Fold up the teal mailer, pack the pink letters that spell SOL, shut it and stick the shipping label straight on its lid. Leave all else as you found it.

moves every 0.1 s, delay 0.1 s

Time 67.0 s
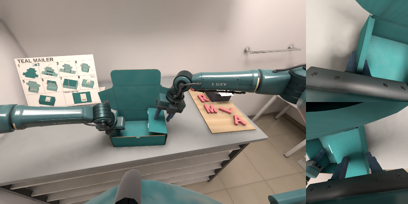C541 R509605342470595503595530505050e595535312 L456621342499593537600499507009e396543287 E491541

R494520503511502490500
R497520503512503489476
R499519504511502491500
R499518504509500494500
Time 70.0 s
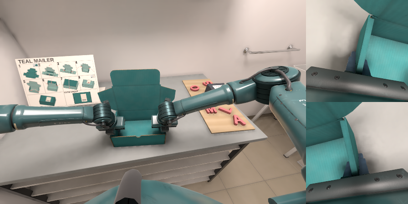C541 R512624346497592538600501506010e581540319 L456621343498593538600499508009e396544288 E491541

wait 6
R502517503
R501511502
R500505501
R500500501
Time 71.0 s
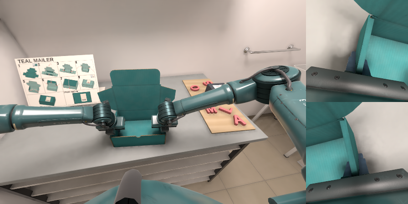C541 R512623345497593538600501506010e581539318 L456621342498593538600499508009e396543287 E491541

R499499501
hold
hold
R499502502503500500500
R499505502
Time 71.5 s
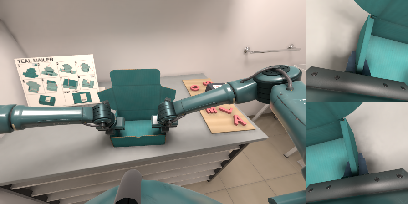C541 R512623345498592538600500506009e581539318 L456621342498592539600499507009e396543287 E491541

R500509502
R501513502
R502517502
R503521502
R504524501
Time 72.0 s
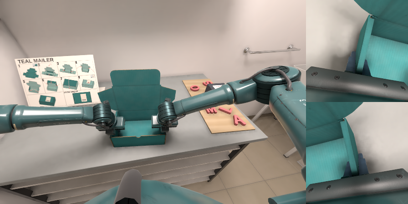C541 R512623345498592539600500506010e581540318 L456621342498593538600499507009e396544288 E491541

R504525501
L501505502
hold
hold
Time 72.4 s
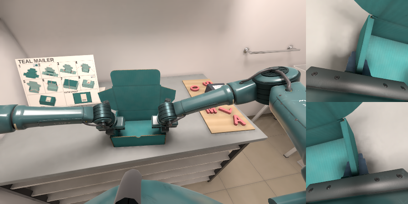C541 R512624346497592539600500506009e581540319 L456621343499593538600499508009e396544288 E491541

hold
R503518501 L501503501
R502512501501500500500 L501501502
R501506501 L500499505500500500500
R500501503501500500500e497497501 L499499510
